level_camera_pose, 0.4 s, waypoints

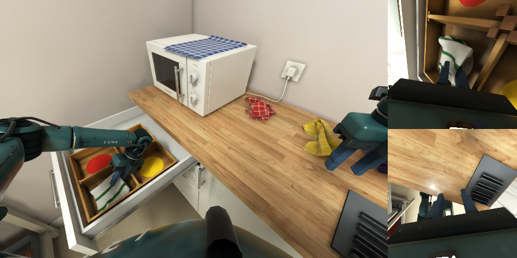R 326 267 176, 1 100 -1, 97 -1 -23, 40. L -306 535 280, -54 71 -46, 53 71 47, 15. Base. Head 8 42. Camera 587, 0 67 74, 100 0 0
R582567294501600499597499477040 L424634320446571454553571547015 B500500500 E500500

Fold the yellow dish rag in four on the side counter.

R581567294 L435611331463588469566548558018 E501500
